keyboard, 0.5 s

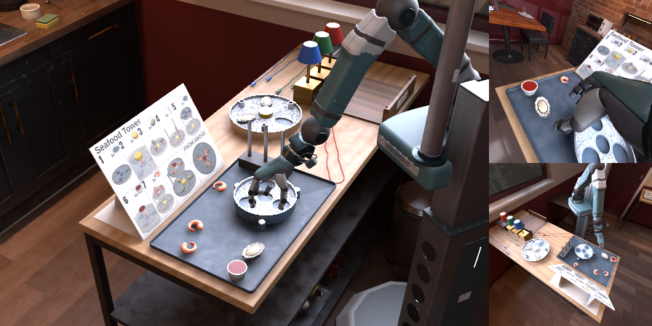R 54 1031 1203, -5 94 -33, -100 -3 9, 40, tips 15 9 124, 15 84 126, 6 44 74. Base. Camera 2016, 0 60 80, 100 1 0

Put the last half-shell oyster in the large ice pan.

> a33 f52 s37 k4 e2 l1
